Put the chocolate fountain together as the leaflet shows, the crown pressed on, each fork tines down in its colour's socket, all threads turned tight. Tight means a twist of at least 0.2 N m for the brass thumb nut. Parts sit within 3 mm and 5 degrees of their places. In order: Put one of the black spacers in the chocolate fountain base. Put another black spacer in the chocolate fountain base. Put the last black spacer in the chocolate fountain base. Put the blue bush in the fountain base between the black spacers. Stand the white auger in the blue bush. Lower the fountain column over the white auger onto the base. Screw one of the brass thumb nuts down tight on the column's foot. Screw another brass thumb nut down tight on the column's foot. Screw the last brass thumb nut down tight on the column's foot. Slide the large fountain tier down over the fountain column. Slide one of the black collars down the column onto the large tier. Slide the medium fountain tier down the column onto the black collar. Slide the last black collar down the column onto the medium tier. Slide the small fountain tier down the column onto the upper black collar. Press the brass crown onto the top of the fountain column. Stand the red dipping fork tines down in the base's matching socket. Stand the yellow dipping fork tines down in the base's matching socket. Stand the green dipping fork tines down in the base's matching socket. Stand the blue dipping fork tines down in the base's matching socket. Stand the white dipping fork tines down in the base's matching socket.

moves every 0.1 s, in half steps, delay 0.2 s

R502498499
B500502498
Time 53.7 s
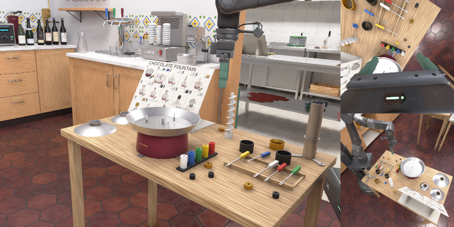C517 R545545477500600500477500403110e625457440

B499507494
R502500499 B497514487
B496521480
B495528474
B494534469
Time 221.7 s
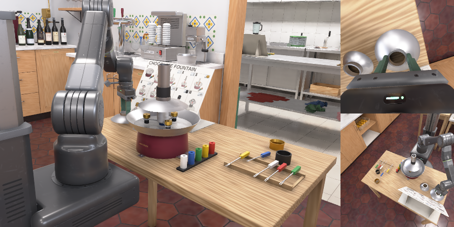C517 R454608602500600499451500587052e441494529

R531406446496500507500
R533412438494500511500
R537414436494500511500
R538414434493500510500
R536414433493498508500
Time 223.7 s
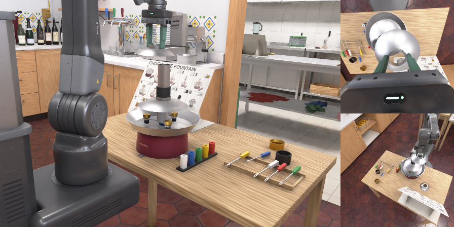C517 R492524532499600499422500563052e447454453

R518552467
R506554489500500500500
R500534500
R500510500
hold
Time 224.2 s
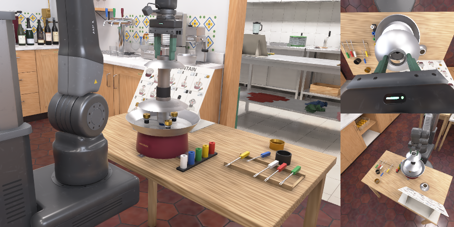C517 R500534518500600500420500560052e445454447

hold
hold
hold
R499500502
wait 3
R499502497
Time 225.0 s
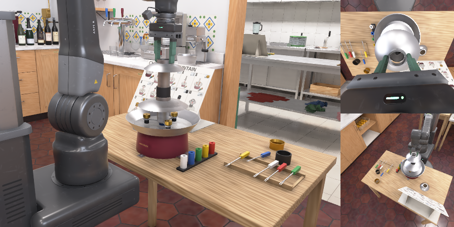C517 R500536519500600500420500560052e446454448

R497506496
R497506496
R500502500
R500500500
R497500501
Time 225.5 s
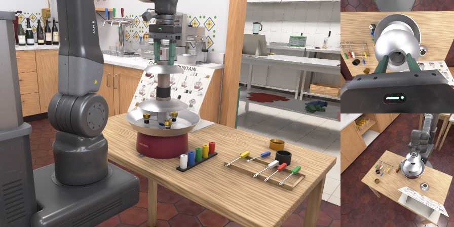C517 R499537518500600500420500560052e446454447

R496500498
R497500496
R499500497
R501500498
R503500499
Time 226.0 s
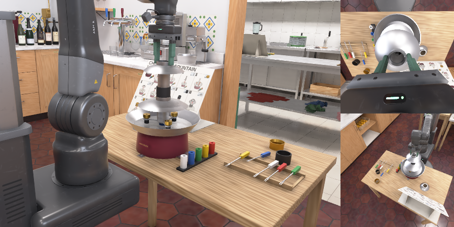C517 R499537518500600500420500560052e446454447

R502500501
R499502502
R498506499
R498506499
R500504500
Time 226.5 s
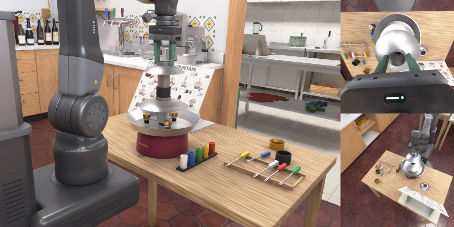C517 R499538518500600500420500560052e446454448

hold
hold
hold
R499518497
R499540497
R500552500
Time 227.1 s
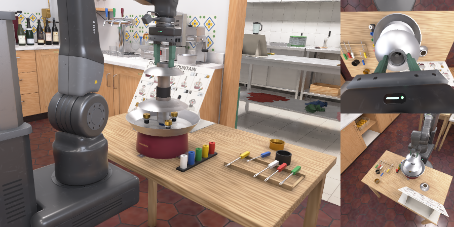C517 R499539518500600500420500560052e446454448

R500552500
R498546499
R498538499
R500528500
R501518498
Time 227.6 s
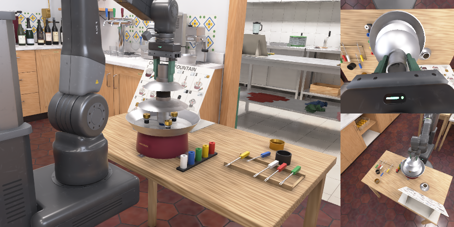C517 R499553518500600500420500560052e448454452

R501508498
hold
hold
R498500499500500500514
hold
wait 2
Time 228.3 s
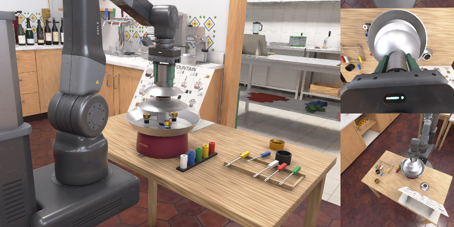C517 R499556518500600500420500560052e449454454

hold
hold
R498486492
R493462480499502502500
R485450456495506504503
R475454425492512507500
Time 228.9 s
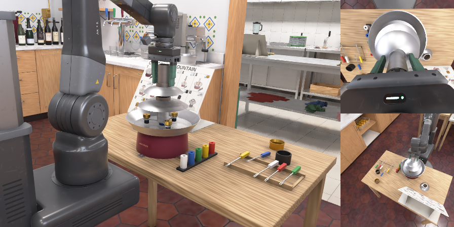C517 R499554517500600500420500561066e448454453

R488478409492514507500
R519506410495516504500
R551530423497516501500
R570544438499514497500
R579554447502514496500
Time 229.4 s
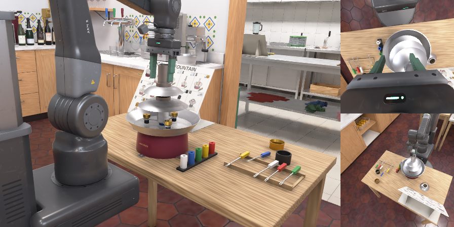C517 R499548497495600496428499570069e441454440

R580556448503514495500
R584556450503514495500
R585554455503514495500
R589556462500514496500
R591554470500514496500
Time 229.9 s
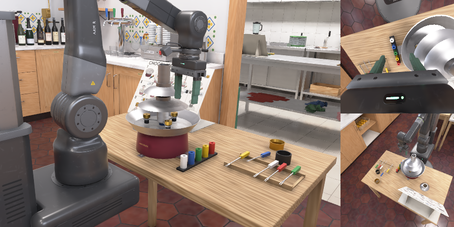C517 R520563482497600499438499579069e450454449

R593554480500514496500
R597552489502514496500
R599550497502512496500
R599548506500512496500
R596546515499512497500
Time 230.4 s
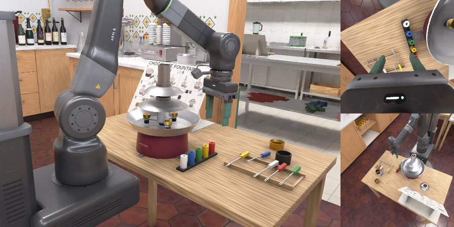C517 R545577476499600500449499586069e473459459

R596542524499512497500
R596540529501512498500
R595540531501510498500
R594538532500510500500
R593536534500510500500
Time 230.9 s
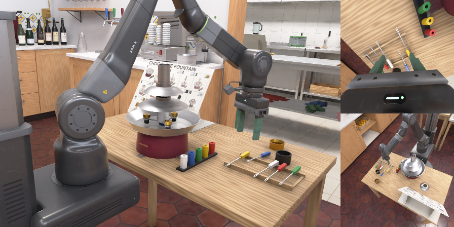C517 R572589482500600500459500591069e498471468

R593538534501510498500
R593538534499512497500
R584534529499510497500
R568526525501508498500
R545516517
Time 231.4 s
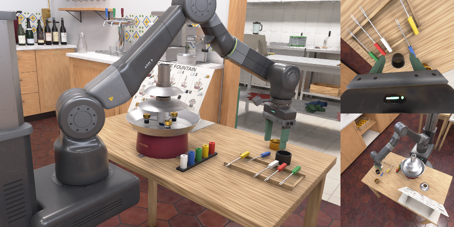C517 R598599491500600500468500595069e519490476

R519506508500502500500
hold
hold
hold
hold
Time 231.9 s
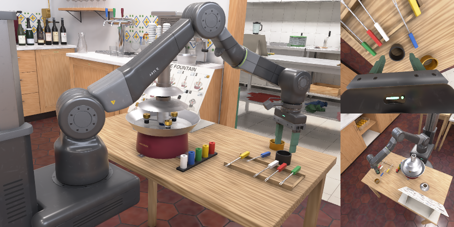C517 R606603494499600500471500596069e526500479

hold
R497496501
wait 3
R498518499
R496538498501500498500
R496544498
R498532499
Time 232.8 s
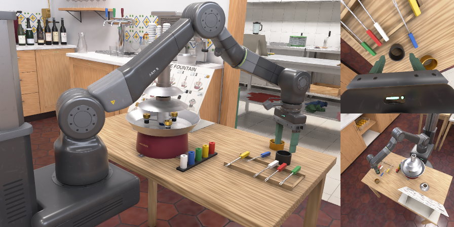C517 R606604494500600500471500596069e527500479

R498516499
R498504499
hold
R497498501500500500460
R497498501500500500460
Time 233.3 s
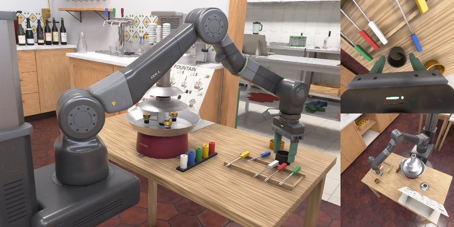C517 R606611493500600500471500596069e529503479

R498498499500500500460
R498498499500500500460
R498498499500500500490
R497498501500500500490
R496492500500500500490
R492468502
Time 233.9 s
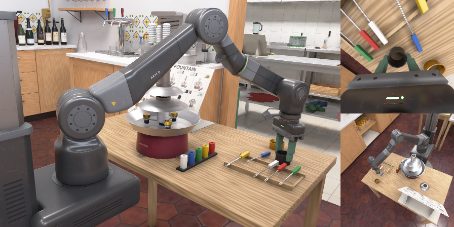C517 R606611493500600500471500596050e529503479

R483440502499498502500
R459424508497496505500
R438420514498496508500
R427420517497494510500
R424422514497492510500
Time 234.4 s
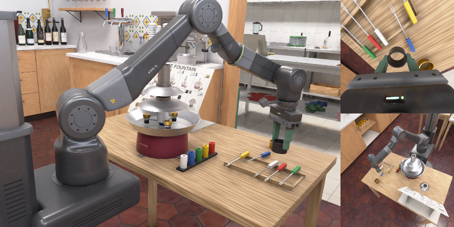C517 R600599495497600499469500595050e524497479

R423424516497490505500
R423424517499486502500
R420426518500484500500
R420430518500484500500
R422432519501482498500
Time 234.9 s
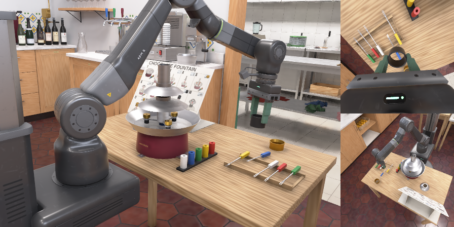C517 R580578499493600497460500592050e507480478

R422432519501482498500
R420430518501482498500
R420430518504482497500
R422430519504482497500
R422430519501482498500
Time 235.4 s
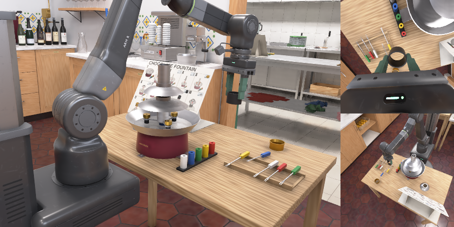C517 R559560505496600497445501584050e485466473

R422432519501482498500
R421432516503482499500
R423430517503482499500
R422430519503482499500
R422432519504482497500
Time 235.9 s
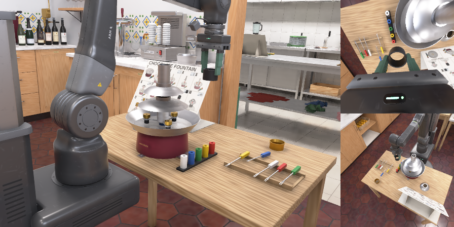C517 R537541510499600499432500573050e465457464

R420434518504482497500
R414446520503486499500
R409462521502488501500
R407488520499494502500
R414512517
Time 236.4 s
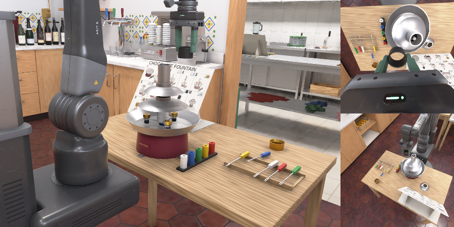C517 R515525515501600501421500562050e450454452

R442534510499500502500
R473546504
R492532502
hold
R501500498
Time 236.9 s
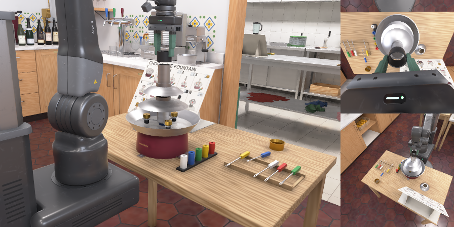C517 R499531518500600500420500560050e445454446

hold
hold
R500500500
R502502501
hold
hold
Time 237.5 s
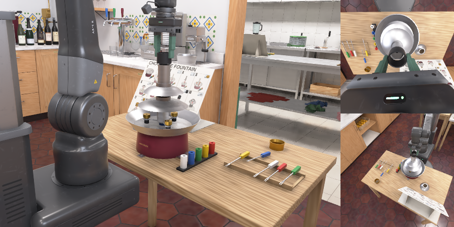C517 R499531519500600500420500560050e445454446

hold
R501502498
R499506497
R499508497
hold
R500500500
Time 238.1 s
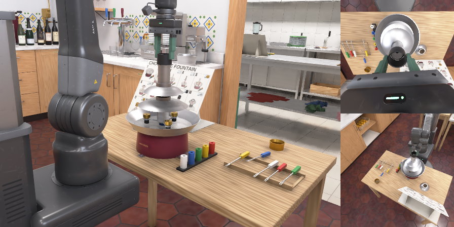C517 R500532518500600500420500560050e445454446

R497500501
hold
R499500497
R500500496
R502500496
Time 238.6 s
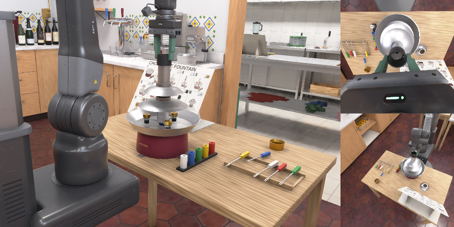C517 R499533518501600500420500560050e445454446

R503502499
R500502500
R500504500
R498506499
R498506499
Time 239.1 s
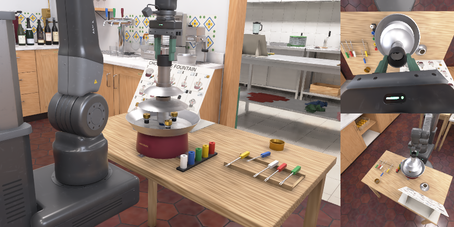C517 R500533518500600500420500560050e445454446

hold
hold
hold
R500524500
R500550500
R500556500
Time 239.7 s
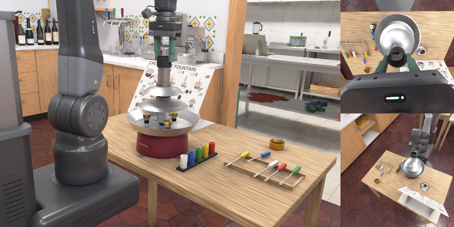C517 R499534518500600500420500560050e445454447

R499550497
R499538497
R500524500
R500510500
hold
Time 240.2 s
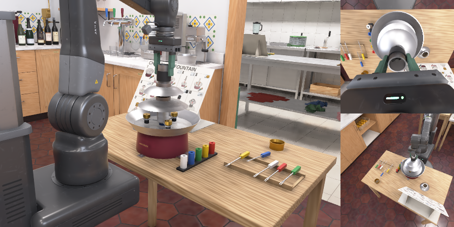C517 R500547518500600500420500560050e447454450

hold
R500500500
hold
hold
hold
R500500500500500500514
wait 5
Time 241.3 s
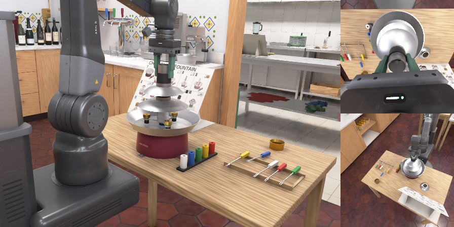C517 R500548518500600500420500560058e447454451

R499488497
R499458497
R500436509500498500506
R503430536499496502500
R504448564496492503500
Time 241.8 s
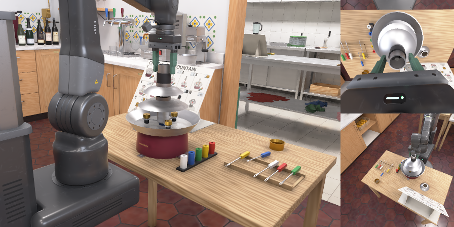C517 R500543518500600500420500560070e447454449

R500490584496488503500
R491532588496486503500
R478562579499488502500
R469578565500490500500
R467582557500490500500
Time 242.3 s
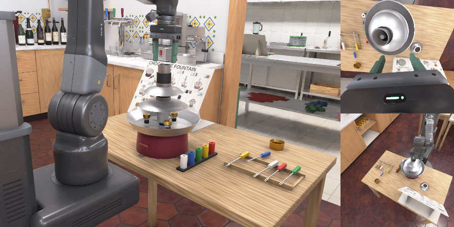C517 R499539538499600497415500552070e451455462

R466584554502490501500
R467586553502488501500
R469586554503488499500
R470588552503488499500
R470588547503488499500
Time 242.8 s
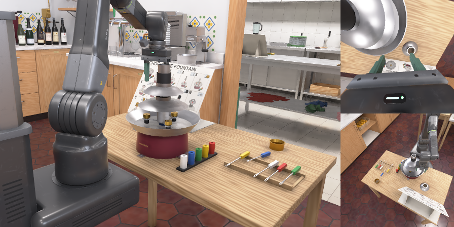C517 R490562554499600497410500543070e454460480

R471590546503488499500
R474592545503488499500
R475592543503488499500
R477586538504488500500
R481572531504488500500
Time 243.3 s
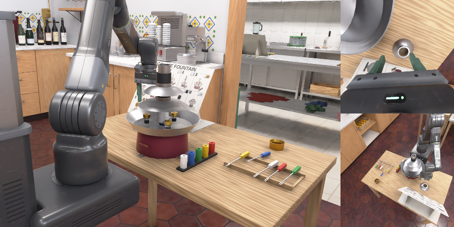C517 R482588567500600498406501533070e454469500

R486552522503492499500
R493524510
hold
hold
hold
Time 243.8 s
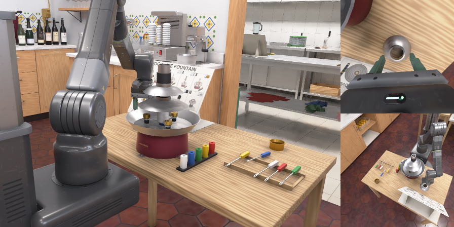C517 R478602574500600500403500526070e454478513

hold
R500496496
hold
hold
hold
R501518498
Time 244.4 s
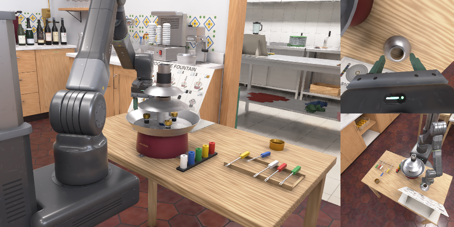C517 R478602574500600500403500526070e454478513

R503538499
R501542498
R501532498
R499518497
hold
hold
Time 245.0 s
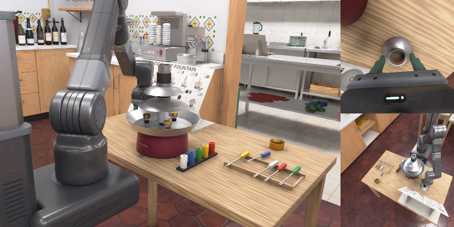C517 R479610574500600500403500526070e454482517

R501498498500500500460
R501498498500500500460
R501498498502500501460
R499498497502500501460
R499498497500500500490
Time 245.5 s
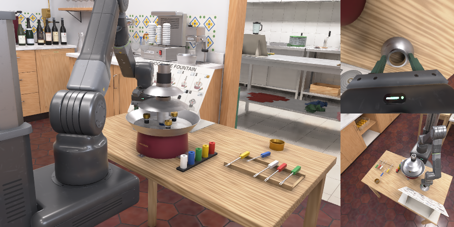C517 R479611574500600500403500526054e454482518

R499498497500500500490
R501492498500500500490
R501468498
R500438496
R503412490499504502500
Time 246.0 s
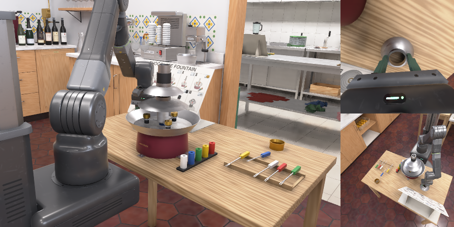C517 R479610574500600500403500526053e454482517

R504400484497506501500
R507398479497510501500
R508398473495512502500
R511400463494516503500
R514404457495518502500
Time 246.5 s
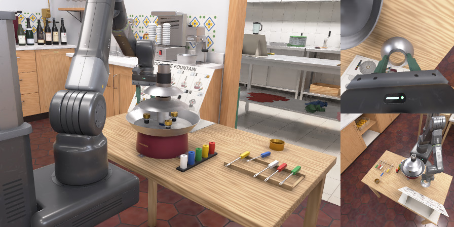C517 R480585570499600498405500532053e453472504

R514406453495518502500
R514406453495516502500
R515408451497512501500
R516408449501510498500
R515410447504508497500
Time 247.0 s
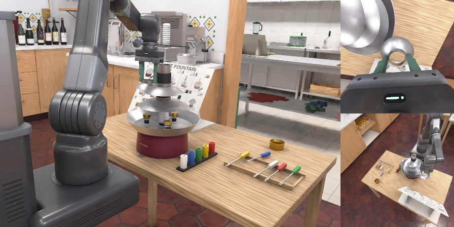C517 R483559559497600494411500546053e453462487

R515410447505504498500
R518412446505502498500
R519416444505502496500
R524428434505504496500
R532442424504508497500
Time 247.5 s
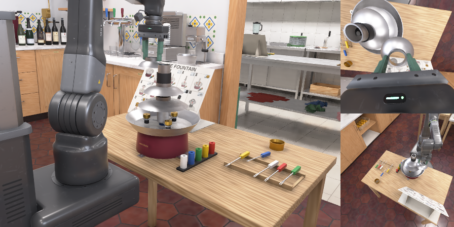C517 R488535545498600499414499551053e450456466

R539462414501512498500
R540484413498514499500
R533514427497512501500
R524538447499508502500
R514552474500504500500
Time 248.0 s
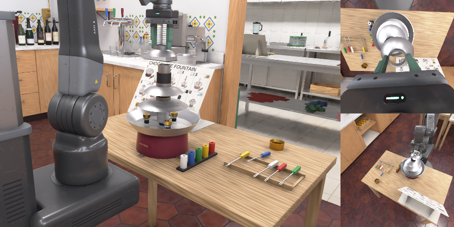C517 R497525523500600501419500558053e446454448

R505550491
R501530498
R500510500
hold
hold
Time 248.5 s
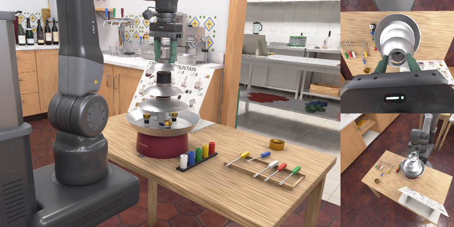C517 R500535518500600501420500560053e445454447

R498498499
hold
hold
R499500502
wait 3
R498502499
